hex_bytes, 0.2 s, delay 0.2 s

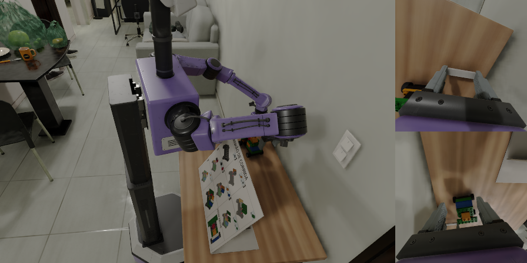R 369 783 805, -5 98 18, -95 1 -31, 71. L 385 901 1062, 1 100 0, 97 -1 26, 63. Base. Camera 934, 2 66 75, 100 -3 0

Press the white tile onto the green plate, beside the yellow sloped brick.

8477FF8568008008003FF65970F6ED7F77FE7E176F800800800
